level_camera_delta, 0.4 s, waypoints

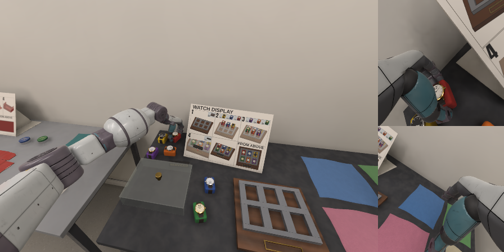R 700 308 231, 0 100 0, 17 0 98, 119, tips 21 -13 152, 30 130 154, 6 130 155. L -83 603 760, 1 100 0, -53 1 -85, 65, tips 21 -12 153, 30 -97 155, 6 -98 154. Base. Head 10 35. Camera 1486, 0 57 82, 100 0 0

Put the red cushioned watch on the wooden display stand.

R500500500 L499444490500499500485t500487499i500509499m500505499 B500500500
